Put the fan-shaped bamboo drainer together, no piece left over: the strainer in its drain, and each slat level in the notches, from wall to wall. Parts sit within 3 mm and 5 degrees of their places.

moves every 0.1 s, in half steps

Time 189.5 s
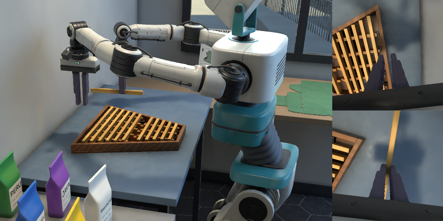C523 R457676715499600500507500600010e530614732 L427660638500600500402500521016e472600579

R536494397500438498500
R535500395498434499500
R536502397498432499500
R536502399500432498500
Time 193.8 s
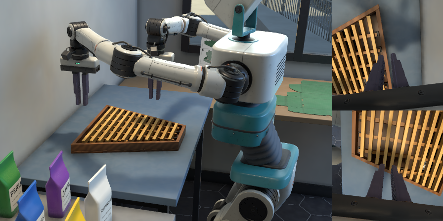C523 R493658655499600500402499521016e526603722 L427660638500600500402500521016e472600579

hold
hold
hold
hold
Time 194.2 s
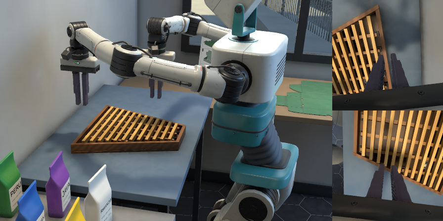C523 R493658656500600500402500521016e526602722 L427660638500600500402500521016e472600579

hold
hold
hold
hold
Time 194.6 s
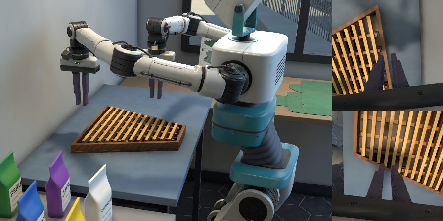C523 R493658656500600500402500521016e526603722 L427660639500600500402500521016e472600579

done
